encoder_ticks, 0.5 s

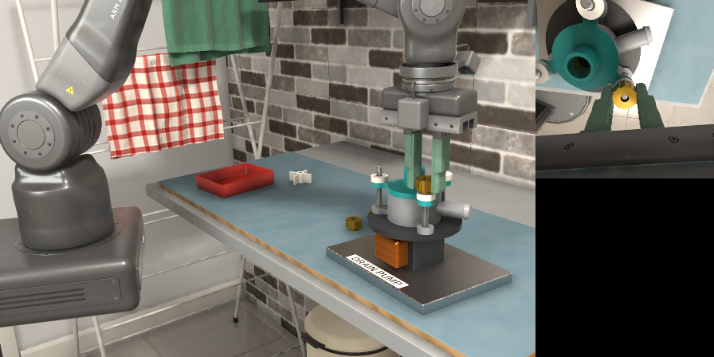R joints 19 42 73 0 65 -55, 566 -243 164, 0 0 -100, 59 -81 0, 24. Torso joints 433. Camera 258 -953 408, 13 95 -29, 99 -16 -6
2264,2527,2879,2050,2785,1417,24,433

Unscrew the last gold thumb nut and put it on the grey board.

2263,2528,2876,2050,2790,692,0,433
